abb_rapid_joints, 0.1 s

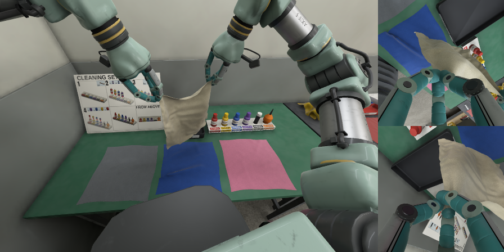R joints 106 48 -65 99 -125 128 84, 510 -236 315, 31 23 -92, -30 94 13, 0, tips 0 -2 146, 10 -4 148, 6 9 145. L joints 121 20 -87 95 -90 94 37, 452 -29 316, 11 -36 -93, 96 -19 19, 0, tips 0 4 148, 6 -3 148, -4 -7 146. Torso joints 266. Base. Head -17 43. Camera 105 -26 506, 70 -22 -68, -30 -96 0
T_ROB_R: MoveAbsJ [105.9,47.9,-65.4,99.0,-125.3,127.7,83.9], vmax, fine, tool0;
T_ROB_R: g_MoveTo 0.0;
T_ROB_R: Set_thumb [0.0,-2.0,145.6];
T_ROB_R: Set_index [9.8,-4.4,148.0];
T_ROB_R: Set_middle [5.5,8.9,145.5];
T_ROB_L: MoveAbsJ [120.7,20.5,-86.7,95.5,-90.2,94.1,37.3], vmax, fine, tool0;
T_ROB_L: g_MoveTo 0.0;
T_ROB_L: Set_thumb [0.0,3.9,148.1];
T_ROB_L: Set_index [6.2,-3.5,148.0];
T_ROB_L: Set_middle [-4.3,-7.1,146.5];
Set_torso [265.6];
Set_base [0.0,0.0,0.0];
Set_head [-17.2,43.0];

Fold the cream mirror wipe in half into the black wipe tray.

T_ROB_R: MoveAbsJ [106.3,47.3,-66.5,97.4,-125.7,126.7,80.8], vmax, fine, tool0;
T_ROB_R: g_MoveTo 45.5;
T_ROB_R: Set_thumb [0.0,23.2,127.2];
T_ROB_R: Set_index [-29.2,-16.9,115.9];
T_ROB_R: Set_middle [30.0,-17.7,115.9];
T_ROB_L: MoveAbsJ [120.8,20.0,-86.7,95.0,-90.2,94.1,39.6], vmax, fine, tool0;
T_ROB_L: g_MoveTo 43.2;
T_ROB_L: Set_thumb [0.0,-26.0,125.8];
T_ROB_L: Set_index [-28.3,16.3,116.1];
T_ROB_L: Set_middle [25.4,14.5,117.9];
Set_base [0.0,-0.1,0.0];
Set_head [-17.3,43.0];
